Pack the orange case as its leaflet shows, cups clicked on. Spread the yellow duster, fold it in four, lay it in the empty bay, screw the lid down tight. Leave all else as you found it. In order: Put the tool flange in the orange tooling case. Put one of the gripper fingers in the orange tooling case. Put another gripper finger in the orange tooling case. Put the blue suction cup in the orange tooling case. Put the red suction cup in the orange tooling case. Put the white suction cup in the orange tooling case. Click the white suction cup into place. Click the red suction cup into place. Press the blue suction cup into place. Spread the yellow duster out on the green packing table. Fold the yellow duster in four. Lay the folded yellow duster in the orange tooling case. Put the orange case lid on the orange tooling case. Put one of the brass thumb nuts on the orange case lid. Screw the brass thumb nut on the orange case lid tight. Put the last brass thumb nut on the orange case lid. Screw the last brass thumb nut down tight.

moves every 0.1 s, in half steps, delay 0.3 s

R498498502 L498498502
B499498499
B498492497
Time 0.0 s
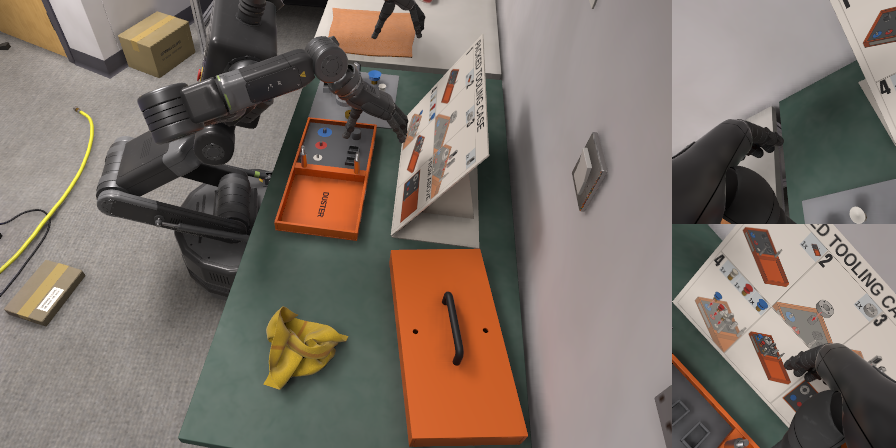C551 R523682462500600500600500508096t515488623i521606624m504606625r487607622l472604602e426646434 L544674554500600500400500492096t515512623i521394624m504394625r487393622l472396602e506640629

B495484495
B493476493
R496498496 B490469490
B488462487
B486456485
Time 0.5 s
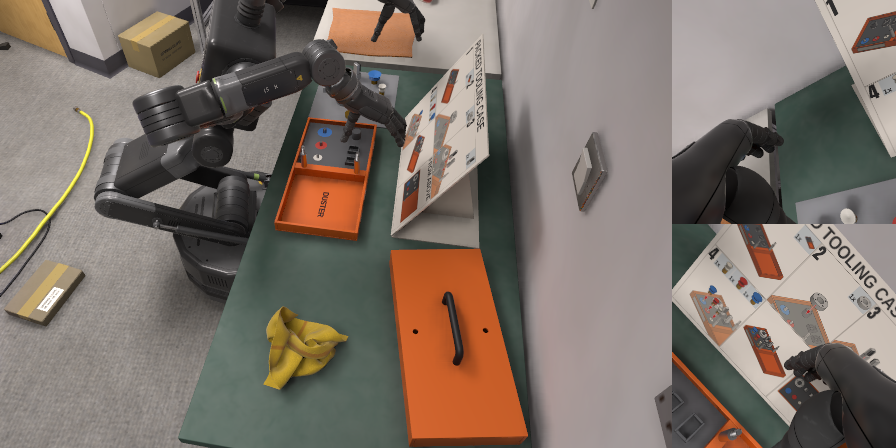C551 R520682455500600500600500507096t515488623i521606624m504606625r487607622l472604602e423646427 L543674546500600500400500493096t515512623i521394624m504394625r487393622l472396602e506640621

B484451484
B483446482
B481441480
B480438479
B479436479
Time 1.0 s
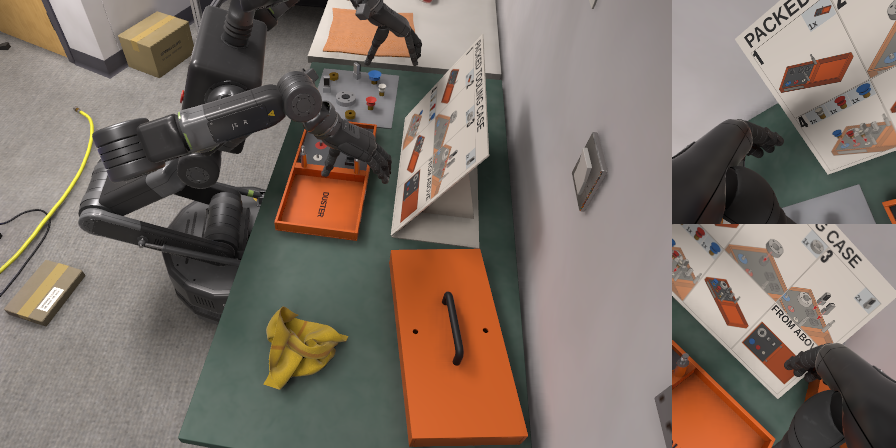C551 R510682428500600500600500502096t515488623i521606624m504606625r487607622l472604602e413646409 L537674518500600500400500498096t515512623i521394624m504394625r487393622l472396602e504640599

B479435479
B479435479
B480436479
B480438479
B481441480
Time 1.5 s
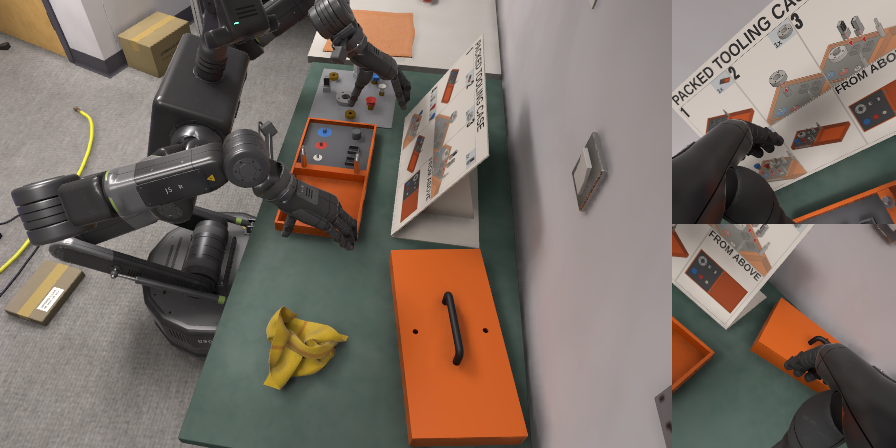C551 R489682382500600501600500493096t515488623i521606624m504606625r487607622l472604602e388646369 L523674470500600500400500507096t515512623i521394624m504394625r487393622l472396602e497640550

B482444481
B484449483
B486455485
B488461487
B490468490
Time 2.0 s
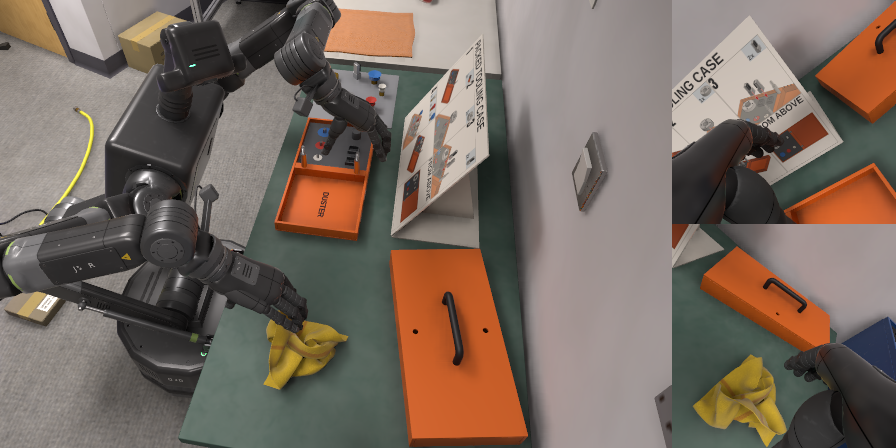C551 R468682346500600501599500486096t515488623i521606624m504606625r487607622l472604602e367646340 L509674430500600500401500514096t515512623i521394624m504394625r487393622l472396602e489640513

B492475492
B494482494
B497490497
hold
hold
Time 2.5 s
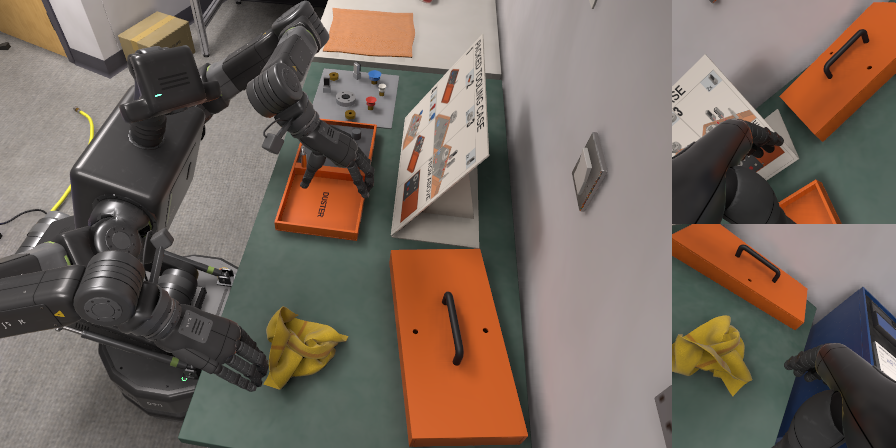C551 R456682328500600501598500482096t515488623i521606624m504606625r487607622l472604602e355646325 L500674411500600500402500518096t515512623i521394624m504394625r487393622l472396602e483641494

hold
hold
hold
L498498502
Li501500500r500507501l500501501
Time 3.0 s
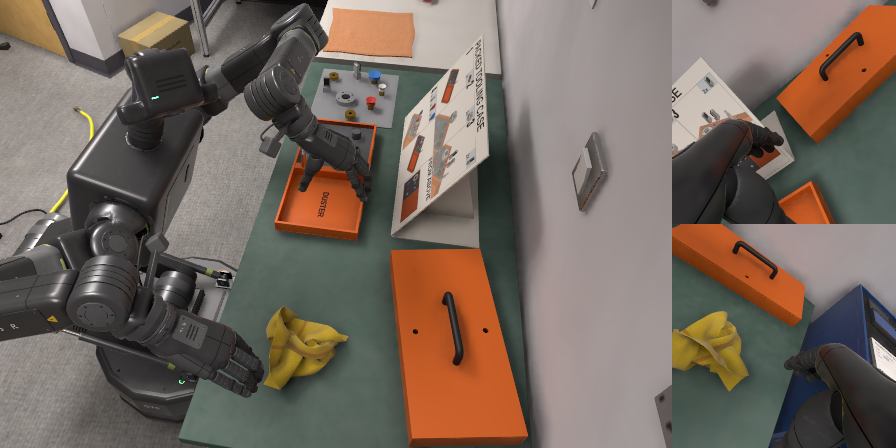C551 R456682327500600500598500482096t515488623i521606624m504606625r487607622l472604602e355646325 L500674410500600500402500518096t515512623i521394624m504394625r487393622l472396602e483641493

Li502500500m501500500r500533498l502518507
Lm502500500r502561474l505549500
Li502500500r502554453l507562474
Lr504529452l505542454
Lr502507474l503514461
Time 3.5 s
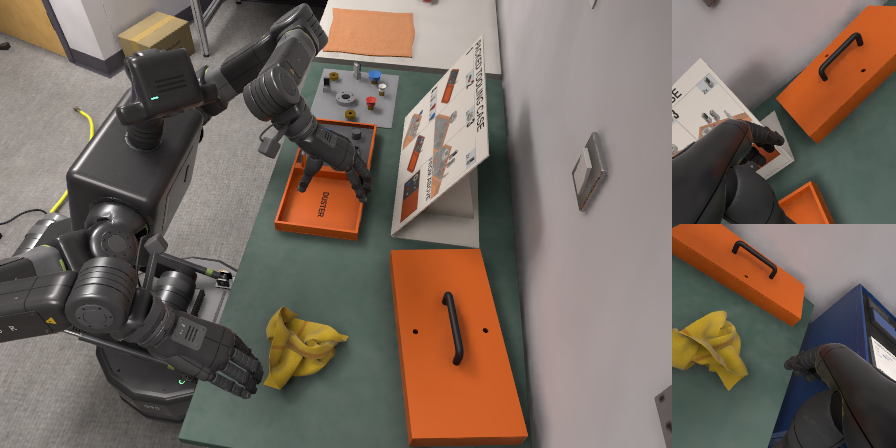C551 R456682327500600500598500482096t515488623i521606624m504606625r487607622l472604602e355646325 L500675410500600500402500518096t515512623i522395624m505394625r487417622l473407607e483641493

Lr500501492l501500483
Lr500500495l501500494
L499498512500502500500t500495501i500508501m500505500l500500496
L501500534500510500500t500490501i500514501m500511500l500500497
L504502565500518500500t500489501i500514500m500512500
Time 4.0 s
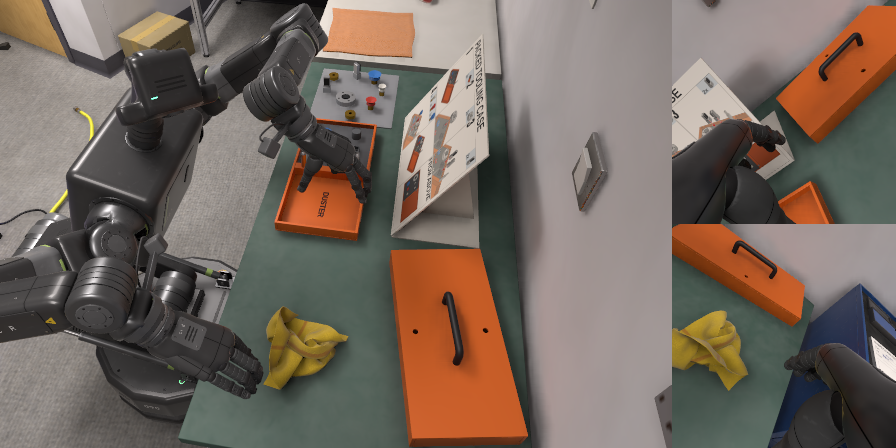C551 R456682327500600500598500482096t515488623i521606624m504606625r487607622l472604602e355646325 L500675410500600500402500518096t515512623i524395624m506394625r490460570l479461562e483641493

L506502597500526500500t500488500i500504500m500512500
L508504615500532500500t500495500i500503500m500505500
L507504621500536500500t500495500i500502500m500505500e486548639
L507506621500536500500t500494500i500506500r500499499
L507504621500534502500t500498500i500501500m500501500
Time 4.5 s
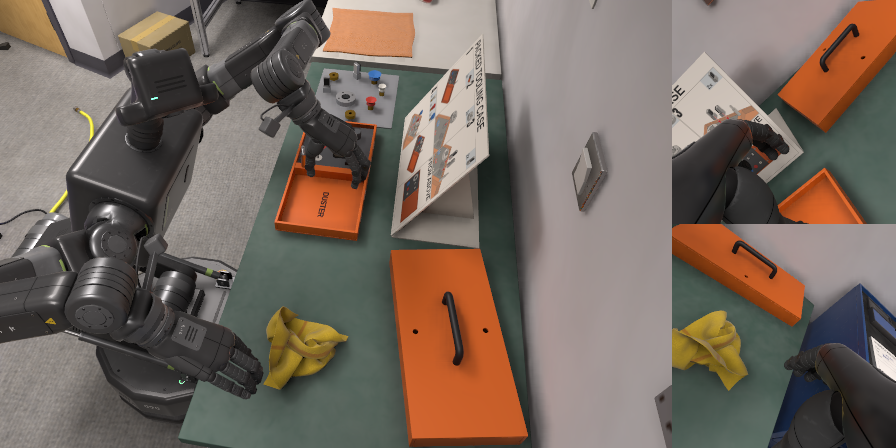C551 R456682327500600500598500482096t515488623i521606624m504606625r487607622l472604602e355646325 L501675427500600500406500534073t515497624i524409625m506409625r490460567l479461560e484647513

L507504623500534502500m500501500
L507504621500534500500
L507504621500534500500e437556601
L507506621500536500500
L507504621500536500500
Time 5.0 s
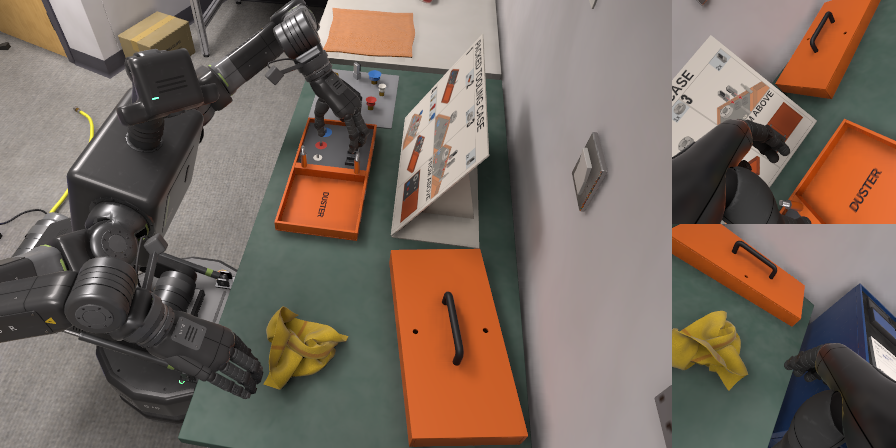C551 R456682327500600501598500482096t515488623i521606624m504606625r487607622l472604602e355646325 L503677454500600500419500558068t515494624i524412625m506412625r490459566l479461559e478658538

L508506619502536500500
L510504619502534500500
L509504621502534500500
L507504621500534500500
L507506621500536500500e455516528
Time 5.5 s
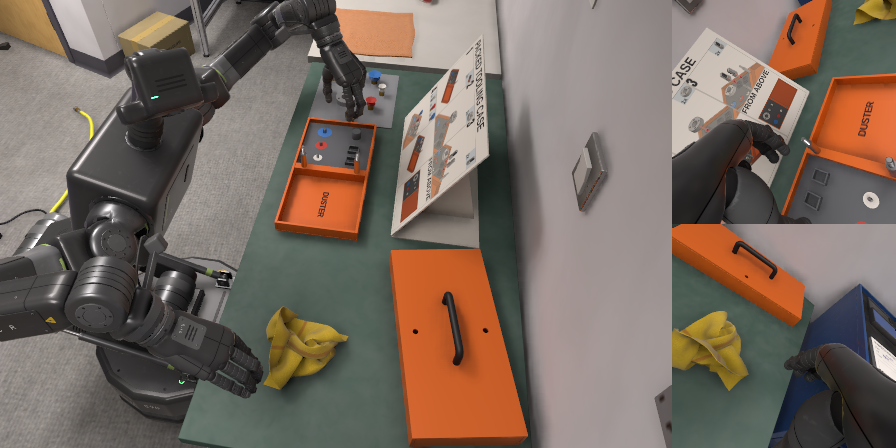C551 R456682327500600500598500482096t515488623i521606624m504606625r487607622l472604602e355646324 L506679487500600500442500582068t515495624i524412625m506412625r490459566l479461559e459674562

L508508617500534500500
L508512613502532500500
L507524603502526500500
L506544589502516498500
L503560577
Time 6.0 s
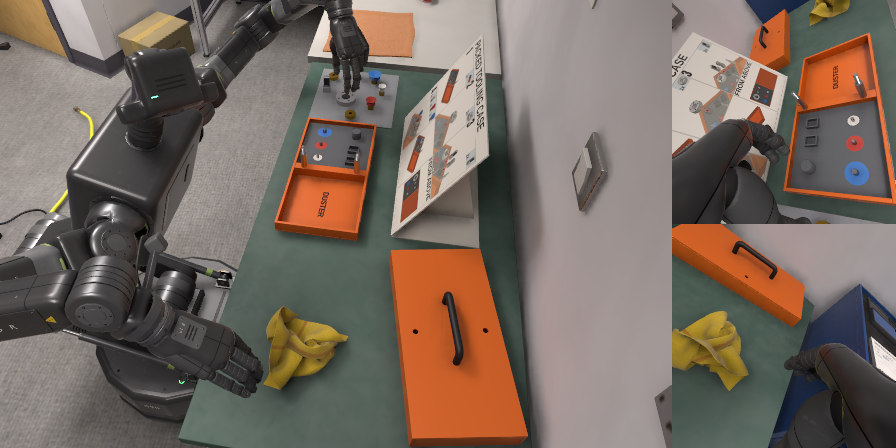C551 R456682327500600500598500482096t515488623i521606624m504606625r487607622l472604602e355646324 L508681514500600499465501594068t515495624i524412625m506412625r490459566l479461559e450678568

L502570570502502500500
L503564560
L502552548
L501534532
hold
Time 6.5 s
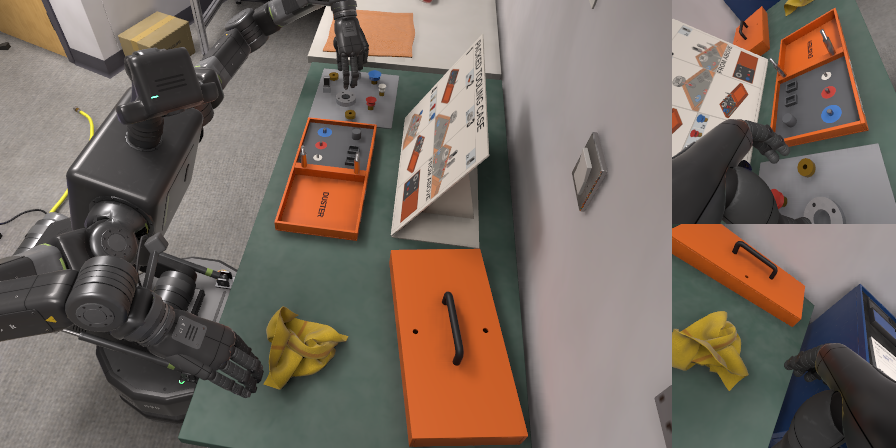C551 R456682327500600500598500482096t515488623i521606624m504606625r487607622l472604602e355646324 L509694535500600500475500597068t515495624i524412625m506412625r490459566l479461559e442682571

hold
hold
hold
hold
hold
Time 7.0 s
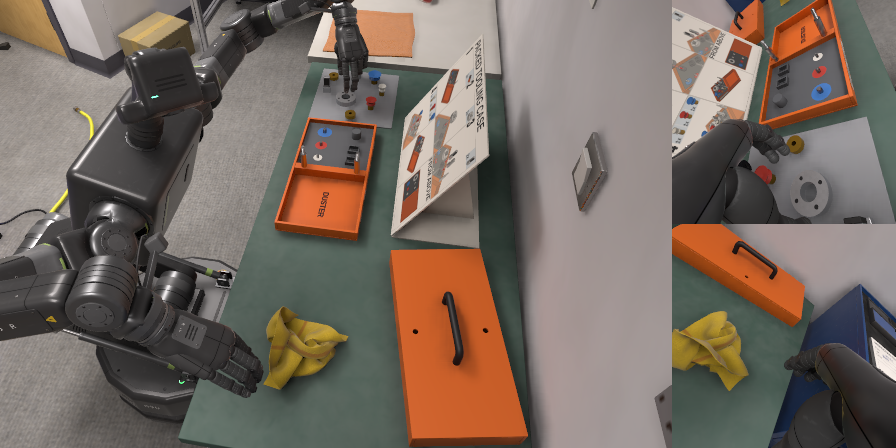C551 R456682327500600500598500482096t515488623i521606624m504606625r487607622l472604602e355646324 L510700541500600500475500597068t515495624i524412625m506412625r490459566l479461559e439683572

L496494498
hold
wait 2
L500508502
L502520502
L502536502
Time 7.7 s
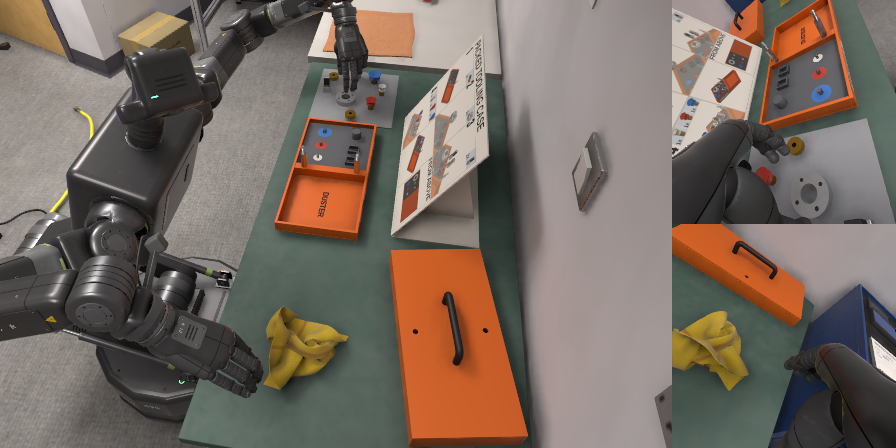C551 R456682327500600500598500482096t515488623i521606624m504606625r487607622l472604602e355646324 L510700540500600500475500597068t515495624i524412625m506412625r490459566l479461559e439683572

L502544500
L500546500
L500540500
L498532500
L498524500
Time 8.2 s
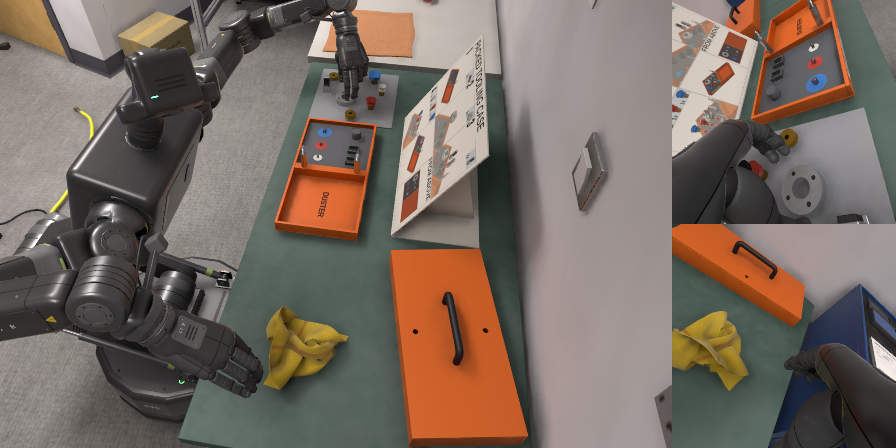C551 R456682327500600500598500482096t515488623i521606624m504606625r487607622l472604602e355646324 L511708541500600500475500597068t515495624i524412625m506412625r490459566l479461559e437684573

L498510500
L498502500
hold
hold
Lt500494500i500506500m500506500
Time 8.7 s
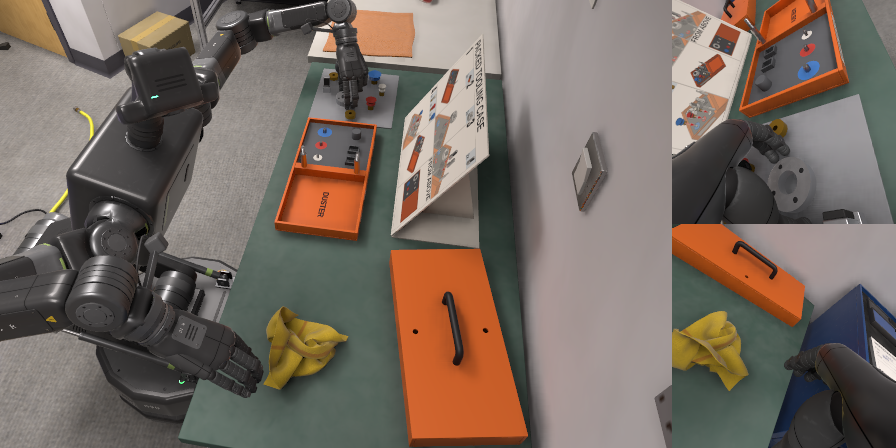C551 R456682327500600500598500482096t515488623i521606624m504606625r487607622l472604602e355646324 L511714541500600500475500597068t515495624i524412625m506412625r490459566l479461559e435685574

Lt500488500i500511500m500511500
Lt500488500i500512500m500512500
Lt500489500i500511500m501511500
Lt500501500i499500500m501500500
Lt500490498i499504499m500504498r500500499l500500499
Lt501478496i499508498m499509497r500500497l500500497
Lt502471493i499513497m499513496l501500497
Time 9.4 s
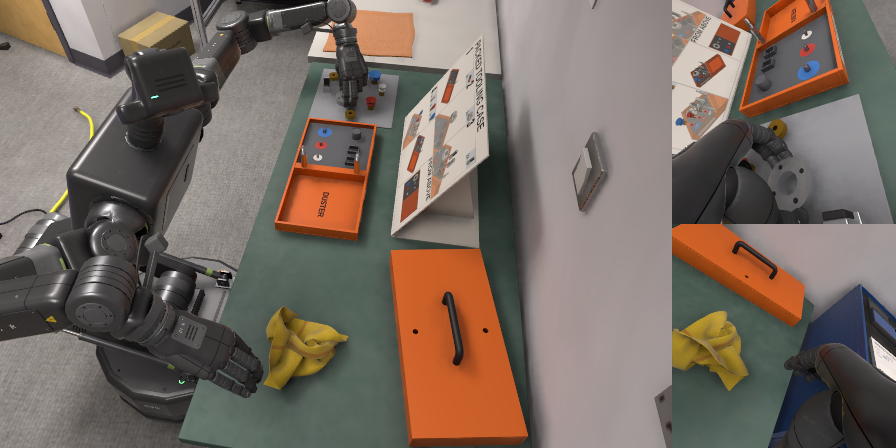C551 R456682327500600500598500482096t515488623i521606624m504606625r487607622l472604602e355646324 L511714541500600500475500597048t515486625i524423626m506422626r490459566l479461559e435685574

Lt502473494i499513498r500500497
Lt502471493i499516497m500515496r500500497l501499498
Ll501499498
Lr500500497l500500498
Ll500500498
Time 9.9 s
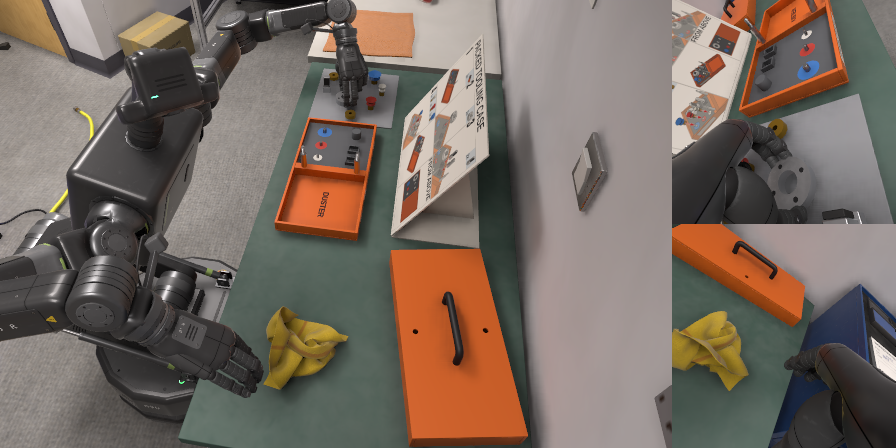C551 R456682327500600500598500482096t515488623i521606624m504606625r487607622l472604602e355646324 L511714541500600500475500597046t515483624i524422625m505423625r490460562l479461556e435685574

L498494498r500499497l500500498
L498480498
L498460498t503471493l500499498
L499440488500496500500r499499498
L502426472500490500500
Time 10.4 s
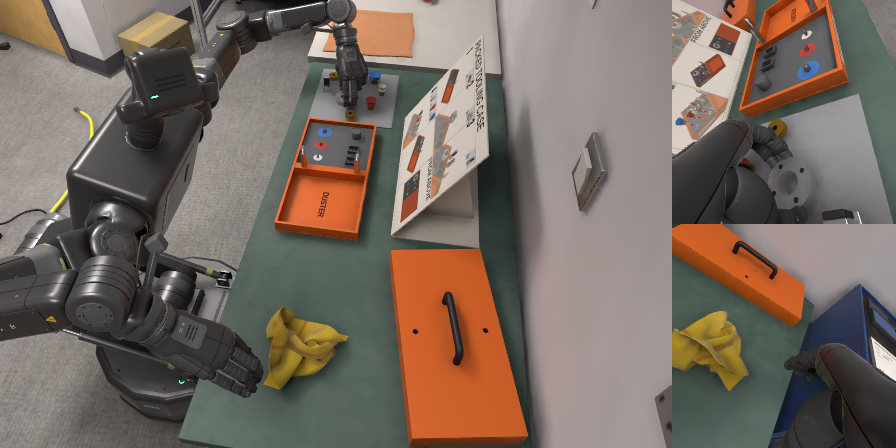C551 R456682327500600500598500482096t515488623i521606624m504606625r487607622l472604602e355646324 L511714541500600500475500597046t515484624i525423625m506423625r490459559l479460553e435685574

L505430444500482500500
L507444420500476500500r500499499l500499500
L509466400500474500500
L509482394500474500500e527490494
L509492392500474498500
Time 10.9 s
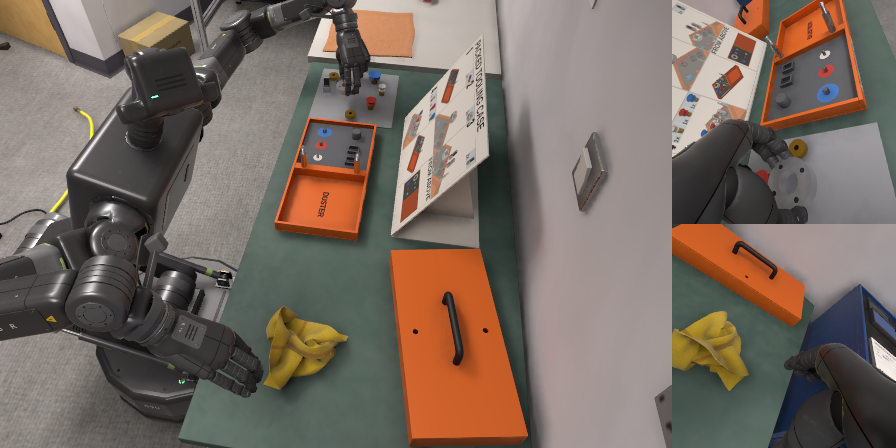C551 R456682328500600500598500482096t515488623i521606624m504606625r487607622l472604602e355646324 L511701536500600500469500595046t516484624i525423625m506424625r490458556l478459551e439684572

L507496392500476498500
L507508400498480500500
L506518412498486500500
L505528442
L500528474
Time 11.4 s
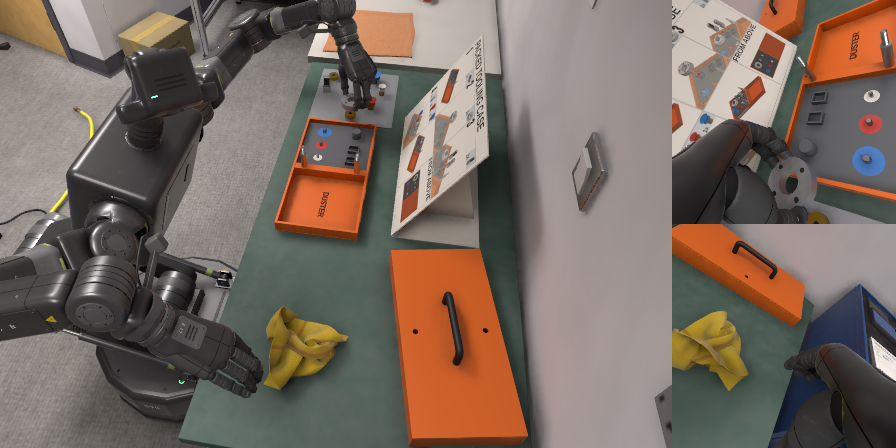C551 R456682327500600500598500482096t515488623i521606624m504606625r487607622l472604602e355646324 L514697507500600501447499585046t516484624i525423625m506424625r490457556l478458551e449682569

L499518494
L498506500
hold
hold
hold
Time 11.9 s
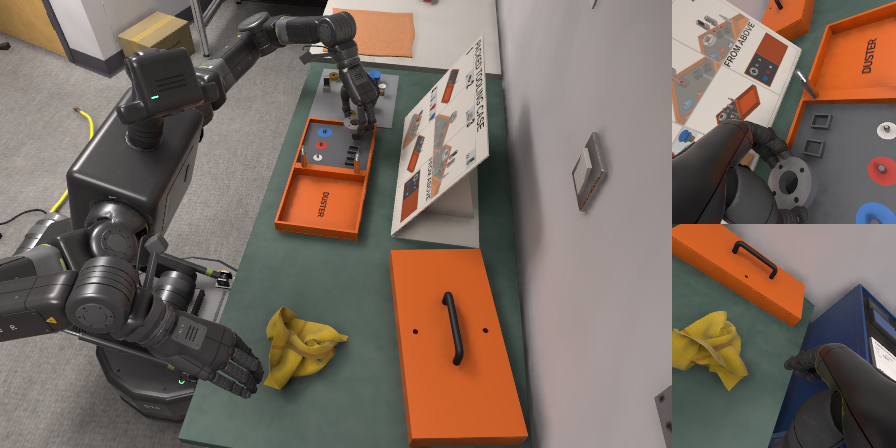C551 R456682327500600500598500482096t515488623i521606624m504606625r487607622l472604602e355646324 L515702497500600500443500582046t516484624i525423625m506424625r490457556l478458551e451682567

hold
hold
L498498504
hold
L498498502
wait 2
L500502498
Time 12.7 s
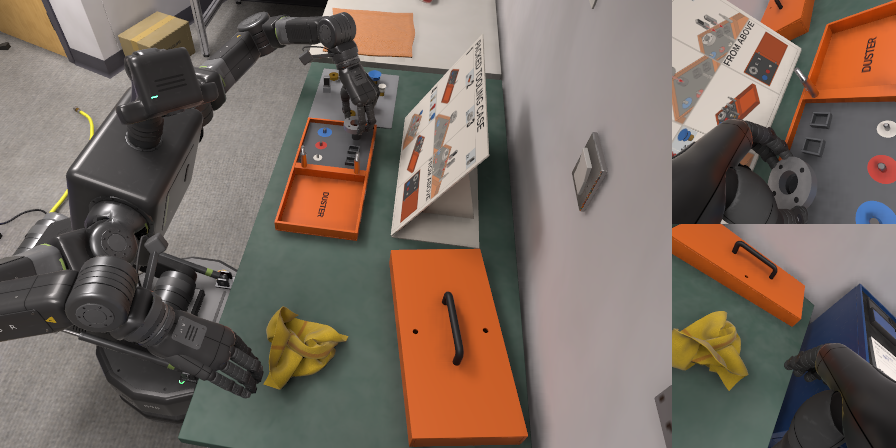C551 R456682327500600500598500482096t515488623i521606624m504606625r487607622l472604602e355646324 L515703497500600500444500583046t516484624i525423625m506424625r490457556l478458551e451683568

L502506498500498502500
L504510498
L504508500500500502500
L502504500
L500500500
hold
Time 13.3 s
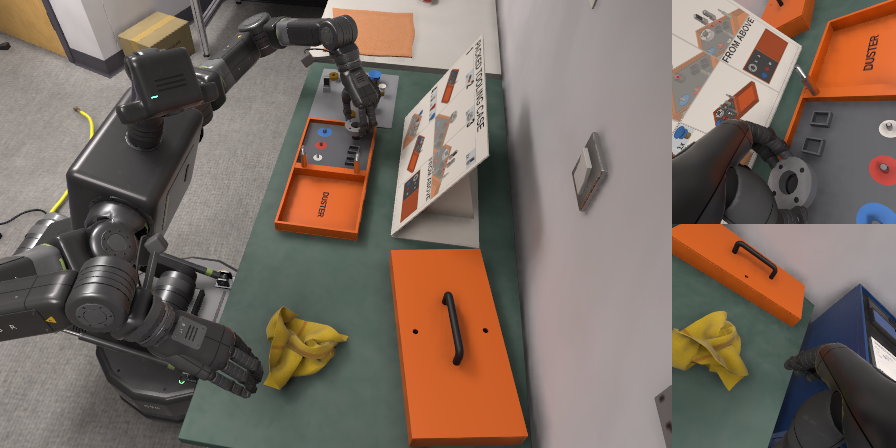C551 R456682327500600500598500482096t515488623i521606624m504606625r487607622l472604602e355646324 L516705497499600500443499582046t516484624i525423625m506424625r490457556l478458551e452683567

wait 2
L500496500502500500500
hold
L498500500
L498506502
L498512502
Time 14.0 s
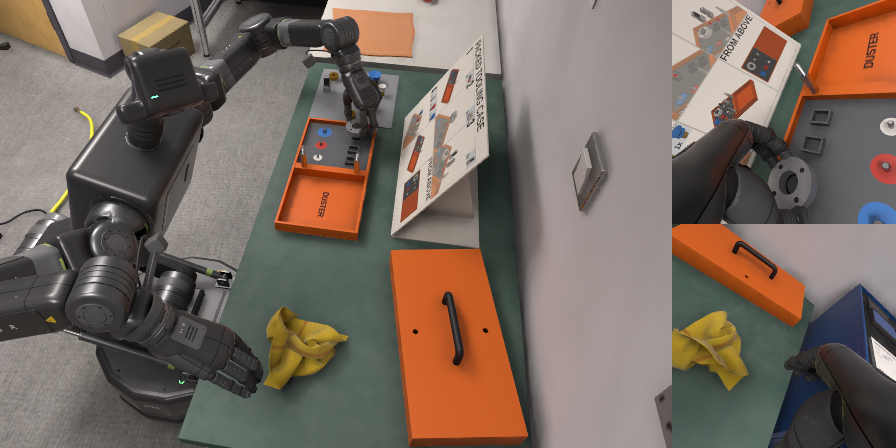C551 R456682327500600500598500482096t515488623i521606624m504606625r487607622l472604602e355646324 L517705497498600501443498582046t516484624i525423625m506424625r490457556l478458551e452683567

L498518500
L498520500
L498518500
L498514502
hold
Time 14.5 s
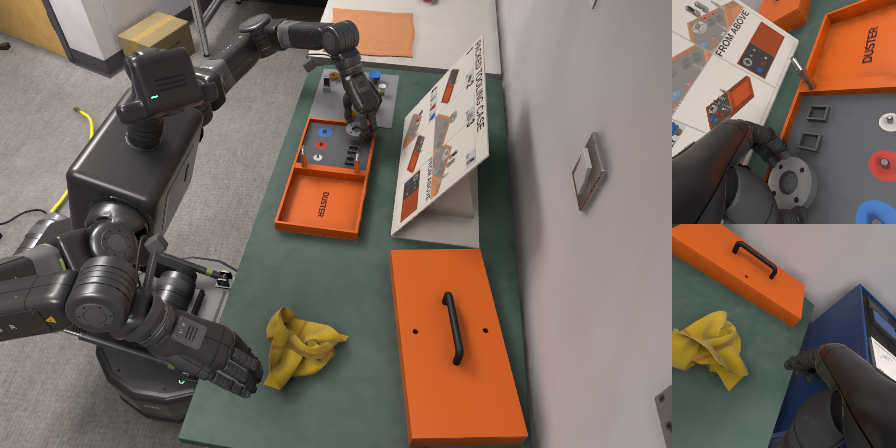C551 R456682327500600500598500482096t515488623i521606624m504606625r487607622l472604602e355646324 L516709497498600501443498582046t516484624i525423625m506424625r490457556l478458551e451684567

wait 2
L498500500t501485498i498508499m500507499
Lt500499500i500500501m500501500
Lt500501500i500499500m500499500
Lt500501500i501498500m500498500
Lt500501500i500498500m500498500
Lt500502500i500497500m500497500
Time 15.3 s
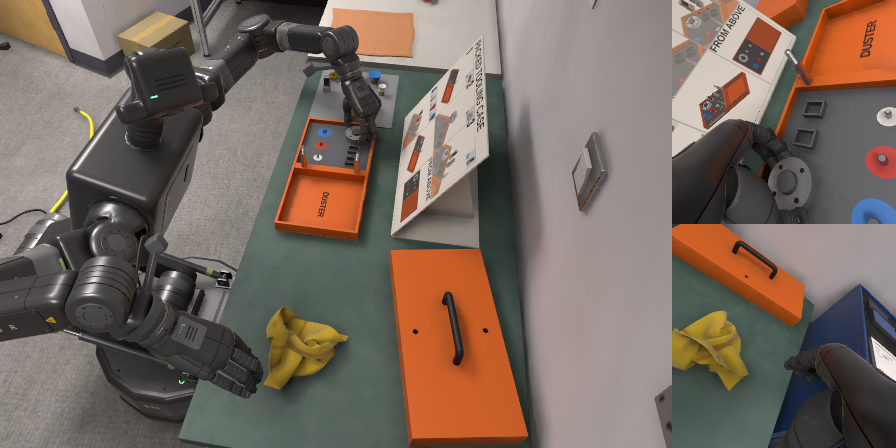C551 R456682327500600500598500482096t515488623i521606624m504606625r487607622l472604602e355646324 L516711497499600501443499582050t515486624i525421625m506422625r490457556l478458551e451684568

Lt500506500i499493500m500492500r500500503l501502502
Lt500505500i499492500m501491500r500501504l501503503
Lt500503500i499493500m501491500r500502507l500501504
Ll500501504
Lt500499500m500493501r500500503
Lr500500502
L502498498i500501500r500500502l501500502
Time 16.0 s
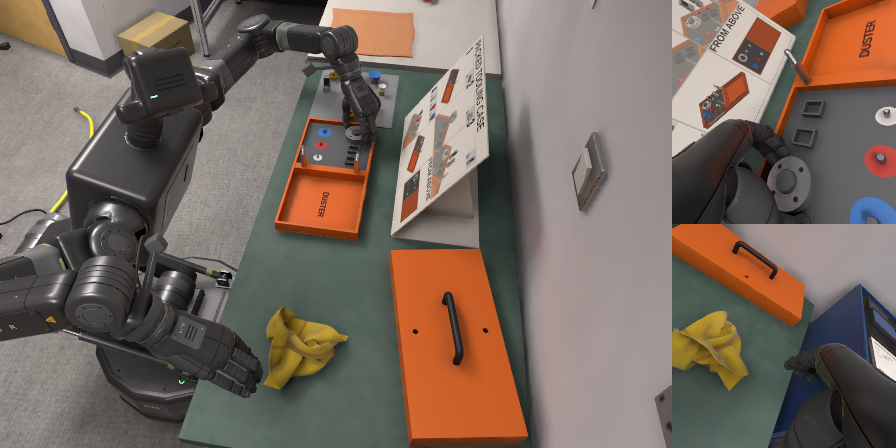C551 R456682327500600500598500482096t515488623i521606624m504606625r487607622l472604602e355646324 L516711497499600501443499582063t515492624i524412625m507416625r490459562l478461555e450684568

Li500504500
L502496498m499494501r500500502
L500490500l500500501
L500474500l500500501
L502452500m499495500e510484495
L500428498m499498500
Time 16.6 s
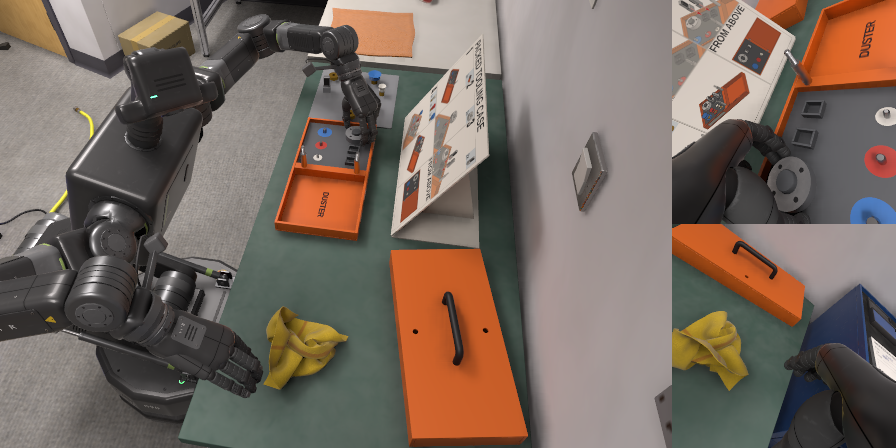C551 R456682327500600500598500482096t515488623i521606624m504606625r487607622l472604602e355646324 L516710497498600501443498582061t515491624i523415625m507415625r490459566l479461558e451684568

L498408500m500504500
L498408500m500506500
L498422500
L498450500
L498474500
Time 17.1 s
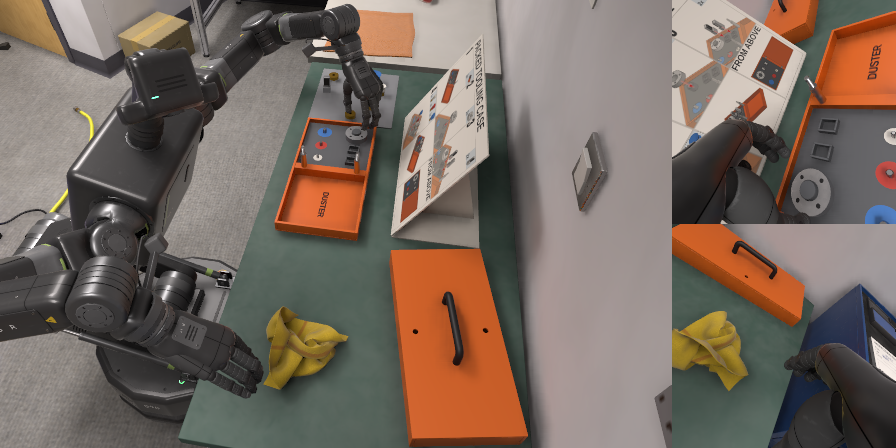C551 R456682327500600500598500482096t515488623i521606624m504606625r487607622l472604602e355646324 L517693497499600501443499582061t515491624i523415625m506413626r490459566l479461559e455680565

hold
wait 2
Lt500501500i500499500m500501499
Lt499505501i498494501m500512496
Lt499513501i495486501m499531480
Lt500518499i494482499m500536462
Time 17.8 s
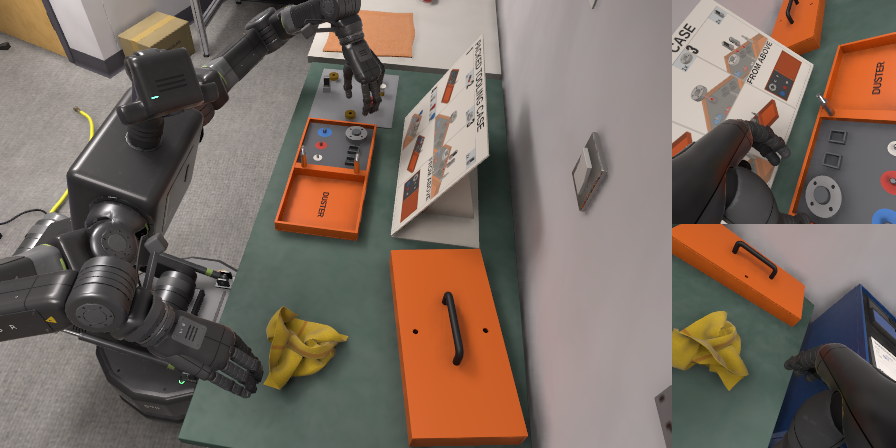C551 R456682327500600500598500482096t515488623i521606624m504606625r487607622l472604602e355646324 L516687497498600501443498582060t515491624i523415625m506416626r490459566l479461559e458678563

Lt501515497i494487497m501526459
hold
Lt500504499
Lm500500494
hold
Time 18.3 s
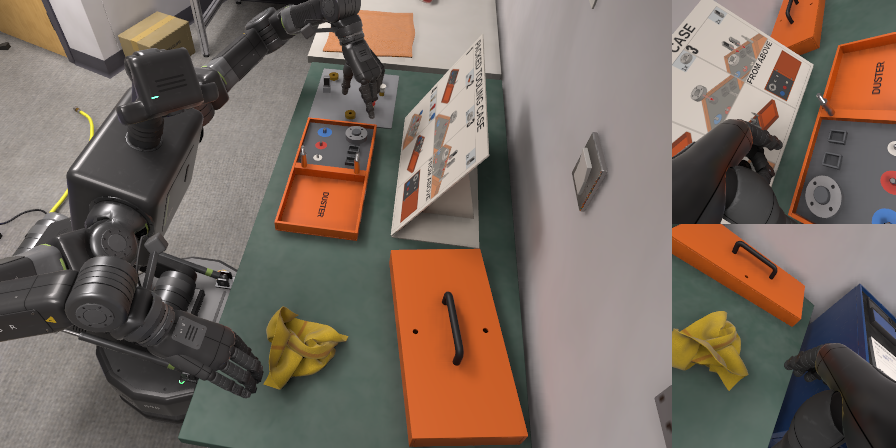C551 R456682327500600500598500482096t515488623i521606624m504606625r487607622l472604602e355646324 L516687497498600501443498582069t515510623i516397625m506456580r490459566l479461559e458678563

hold
L493496511500492500500t500492502i499504501
L490494525500484500500t500488501i499509501
L482490543500474498500t500488501i500512501
L479490554500466498500t500489500i500507499
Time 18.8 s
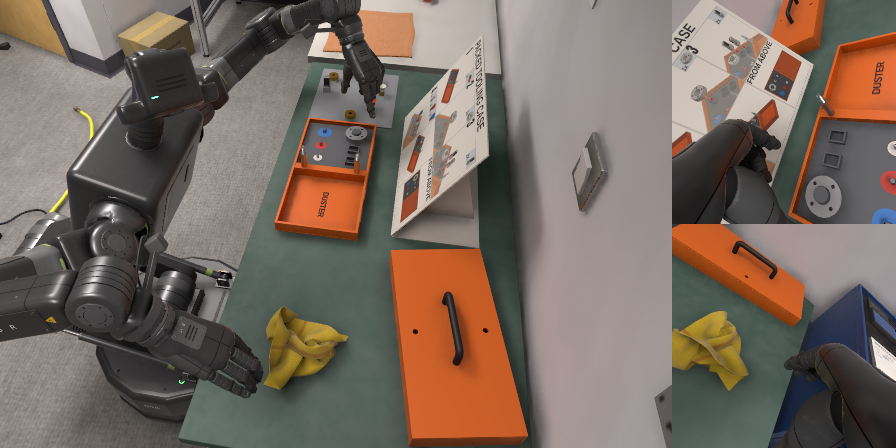C551 R456682327500600500598500482096t515488623i521606624m504606625r487607622l472604602e355646324 L516687497498600501442498581069t515511623i515398625m506456575r490459566l479461559e457678564

L477488560500462498500t500489500
L477488560500462500500t500489500i500505499
L477488560500462500500t500489500i500511500
L477488560500462500500t500490500i500512500
L477488560500462498500t500491500i500511500
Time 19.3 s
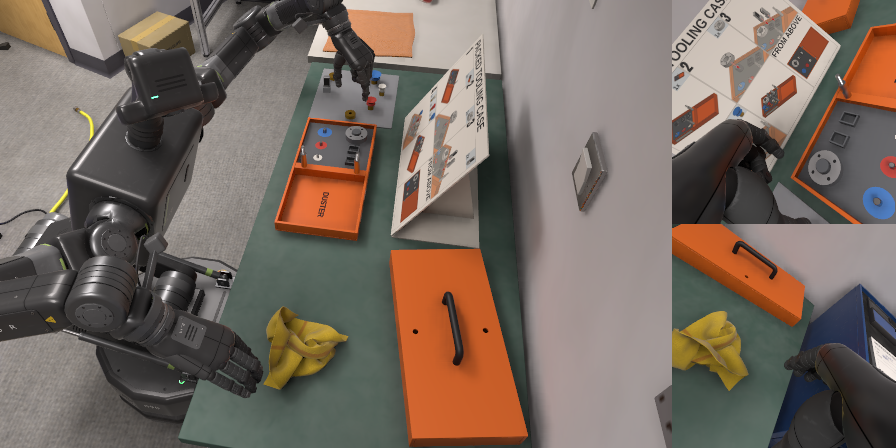C551 R456682327500600500598500482096t515488623i521606624m504606625r487607622l472604602e355646324 L512685510499600500422499562042t515491625i515411625m506456575r490459566l479461559e447679569

L477490558500462500500t500498500i500503500
L477490558500462500500t501489498i501512498m500500497r500500498l500499499
L479488558500462500500t500499500i500503500m500501500r500501500l500500501
L477490560502464498500t500496499i500506499m500500501l501500500
L477496560502468500500t500503501i500498501l500500501
